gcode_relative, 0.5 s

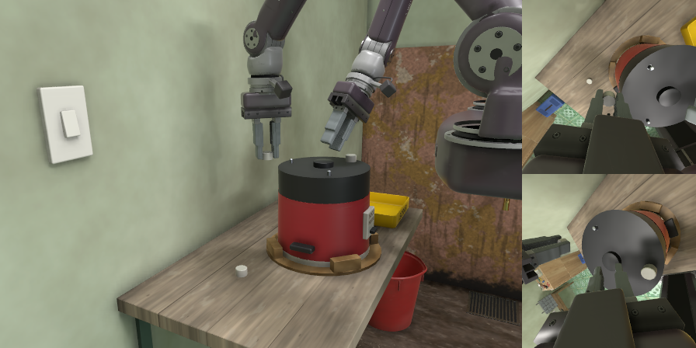R 370 -13 246, 26 48 -84, -27 -79 -54, 24. L 470 99 236, 0 -1 -100, -75 -66 0, 23. Base. Camera 59 804 402, 50 -83 -25, -86 -51 -3

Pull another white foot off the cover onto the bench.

T1 G91 G1 X-17.4 Y-30.5 Z0.9 A-19.2 B8.0 C10.8 S38.6
T2 G91 G1 X13.4 Y112.0 Z-36.7 A0.0 B-0.2 C-4.8 S13.0
